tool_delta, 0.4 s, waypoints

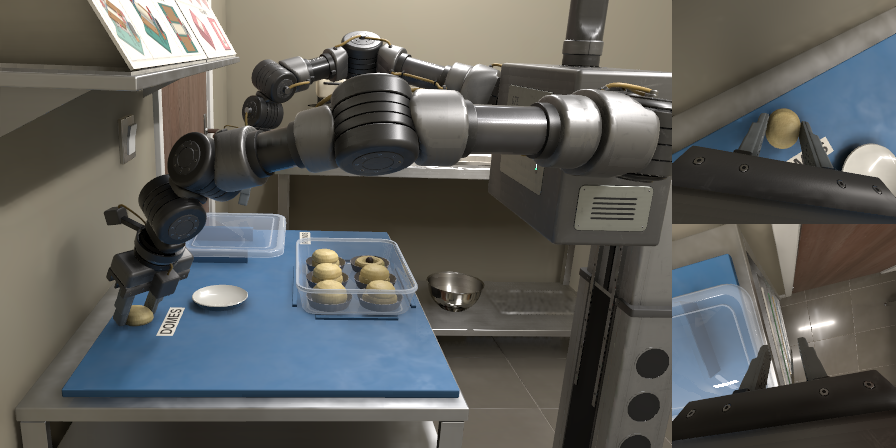R -207 356 1416, -21 98 -1, -6 0 100, 38. L -294 403 860, -38 87 30, 62 0 78, 43. Base. Camera 430, 1 28 96, 100 -4 0

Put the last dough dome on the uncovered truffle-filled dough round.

R501500500500500500500 L505501490500499500500 B500500499
